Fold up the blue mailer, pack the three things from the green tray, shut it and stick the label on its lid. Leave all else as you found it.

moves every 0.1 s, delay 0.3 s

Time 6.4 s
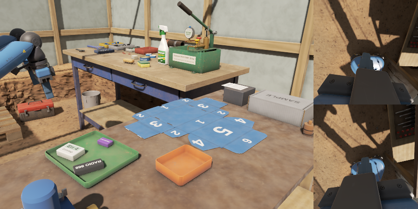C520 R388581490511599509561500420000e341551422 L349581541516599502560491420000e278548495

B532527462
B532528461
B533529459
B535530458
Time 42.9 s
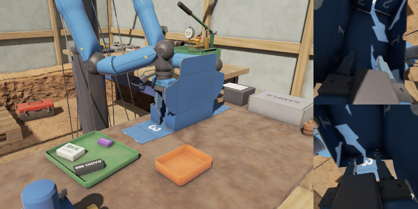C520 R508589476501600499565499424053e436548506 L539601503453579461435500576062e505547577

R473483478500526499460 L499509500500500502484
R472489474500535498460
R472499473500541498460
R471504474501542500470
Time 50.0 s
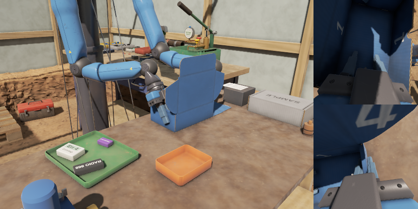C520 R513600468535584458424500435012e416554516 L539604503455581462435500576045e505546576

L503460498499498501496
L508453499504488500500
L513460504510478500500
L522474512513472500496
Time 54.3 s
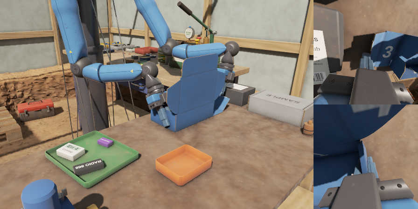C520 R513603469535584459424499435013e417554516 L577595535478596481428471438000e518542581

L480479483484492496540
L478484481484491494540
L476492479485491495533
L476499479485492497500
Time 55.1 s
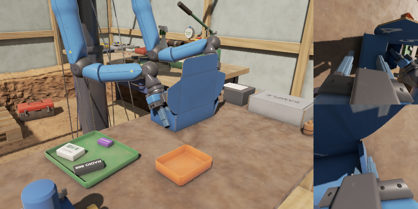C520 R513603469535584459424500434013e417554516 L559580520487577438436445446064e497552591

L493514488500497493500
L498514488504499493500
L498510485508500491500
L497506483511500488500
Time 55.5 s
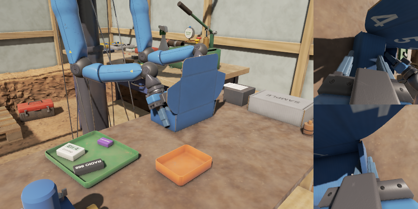C520 R513603469535584459424500435013e417554516 L551584513498570428437443446064e484554596

L499507485512500486500
L503513489512500486500
L508518492512500486500
L511520495512500486460
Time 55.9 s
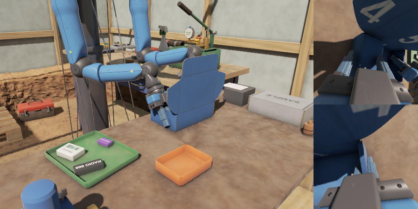C520 R513603469535584459424500435013e417554516 L549588508509576436431458441064e483554595

L516520500511500487460
L519519504510500488460
L517517507508499492460
L514515507505498496490
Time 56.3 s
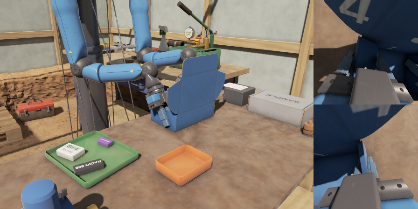C520 R513603469535584459424500435013e417554516 L551594504524582449425482436064e484554592

L511505503502498498490
L504500501501499498469
hold
hold
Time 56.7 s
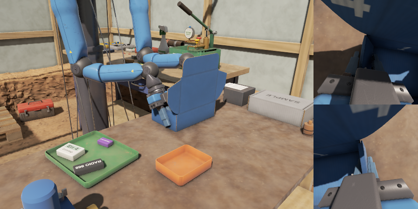C520 R514603469535584460424501435013e417554516 L556600505534584458424498436031e484554591

hold
hold
hold
hold
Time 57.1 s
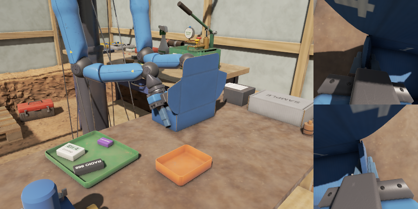C520 R514603469535584460424501435013e417554516 L556600506535584458424500435024e484554591

R500501499500500500500 L500500499
hold
L500500499
hold
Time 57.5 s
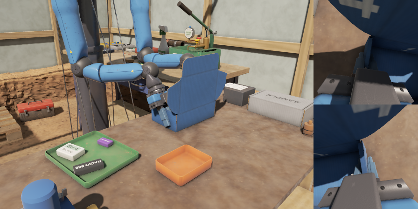C520 R514603469535584459424500435013e417554516 L557600506536584459424500435014e484554591

hold
hold
R499504501 L499499500
R498507502499499499500 L498498500
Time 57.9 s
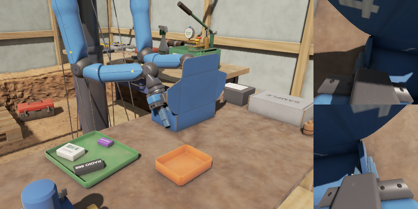C520 R514603468535585459424500435013e417554516 L557600506536584459424500435013e484554591

R497508502 L498499500499499501500
hold
hold
hold
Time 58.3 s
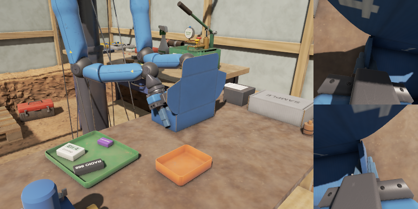C520 R514603468535584460424501435013e417554516 L557600506536584459424501435013e484554591

L501507500499500501506
L502515500
L501521501
L501528501
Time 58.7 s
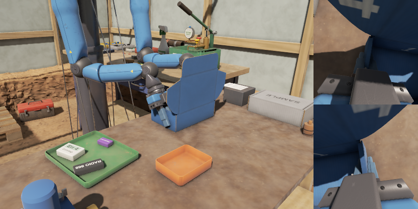C520 R513603468535585460424501435013e417554516 L557600506536584459424501435012e484554591

L501529501
L501526502501499502506
hold
hold
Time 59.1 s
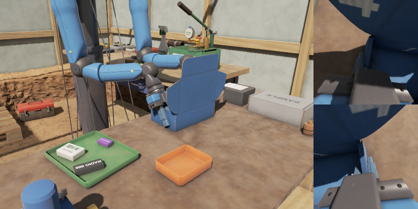C520 R513603469534585459423500436013e417554516 L557602506536583457423500436014e484554591

R500508500499499499519 L501521501500500500518
hold
hold
hold
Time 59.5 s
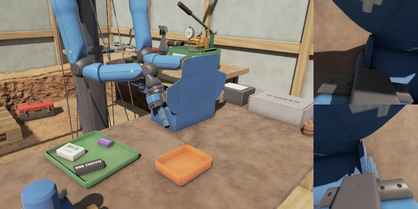C520 R513603469534585459423500436013e417554516 L557603506535584458424500435014e485554591

R500506499 L502516500
R500497501 L503501500
R500485503499500500500 L502484501498499499500
R496473508504500504500 L496469506503499502500
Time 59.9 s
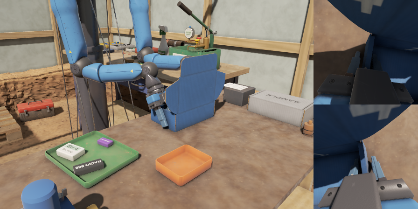C520 R513603469535585460424501436032e417554516 L556603507533585460424500436032e485554590

R488464513509500507500 L489462514508501506500
R482456506507500506500 L492458515505506505500
R478451493 L500456513500512503512
R468460480502498502500 L507465517496522501500
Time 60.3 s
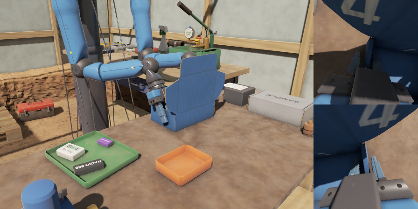C520 R512597471532587462424500436032e417554516 L556597508532587463424500435032e485554590

R457474471503497503540 L512477522493532501500
R450483467504495505540 L515482524492536501500
R448489467505493507540 L519481521492536500500
R447495467506492508532 L522481515493536500500
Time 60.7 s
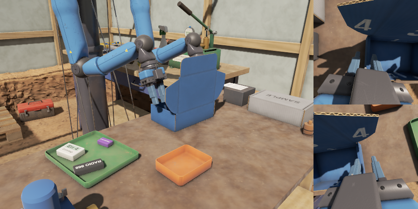C520 R502578468527591469424500434032e417554515 L555579514520589460413497451032e488553589

R447498466506492508500 L524480507493537500500
R448500465505492507500 L526480499492537500500
R448501465504492507500 L525480493492535500500
R446504466502492507500 L523481486491532496500
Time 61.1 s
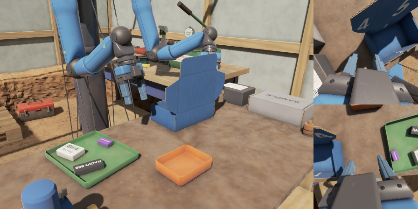C520 R480573454521595478431499427070e413554513 L563571523493584446400494504044e501551589

R446508467500492506500 L519484480490528493500
R448515468502492507500 L513490479493521495500
R450520469504492509500 L509495482498514498500
R457521472506493508500 L503501486501509502500
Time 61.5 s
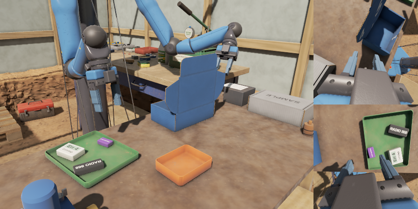C520 R457573439514598486441497419074e412554508 L574562521465577447416499554044e523539581

R465520477507495507500 L498505489502505504500
R477518485506497505500 L498505494502502502500
R487515493504499503500
R494509498502500502500 L499500501500500500500
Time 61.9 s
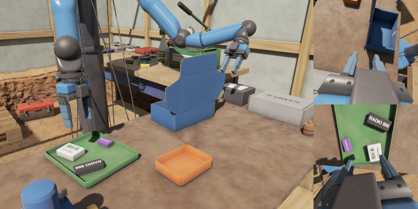C520 R437581426505600493451496413074e411553501 L578560513454575452432505573044e534529574

hold
L500500501
hold
hold
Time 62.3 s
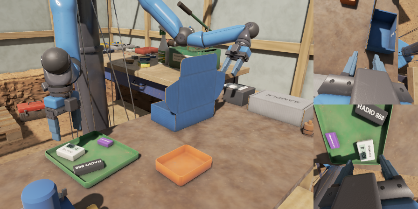C520 R430588421500600500454500411074e411552496 L578561511451575455434502575044e535527572

hold
R499499500 L499499501
L499499502
L499499502
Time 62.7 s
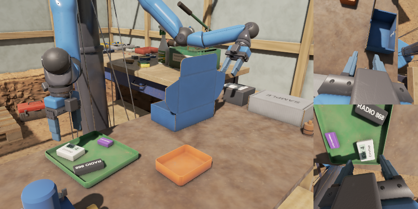C520 R430588422500600500454500411074e411552496 L578561511451575455434502575044e535527573

hold
hold
R502507499500500500503
R505514497
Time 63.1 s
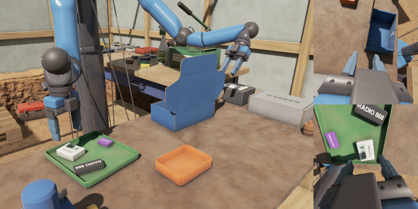C520 R430587422500600500454500411074e411552496 L577561512451575454434502575044e535528573

R506517497
R505517498
R503518499
R501518499
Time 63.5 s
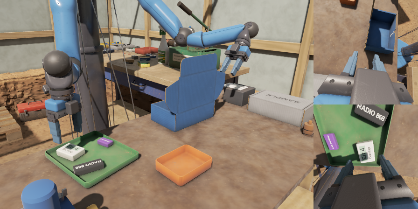C520 R431591421500600500454500411074e411551496 L577561512451575455434502575044e535528573

R500515499
R500514500
R500513501
R500512501
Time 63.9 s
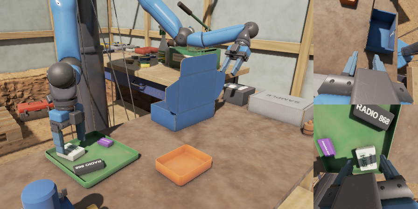C520 R432598420499600500454500411077e411552496 L577561512451575455434502575044e535528573

R500507500
R500502500
hold
R499500500500500500497
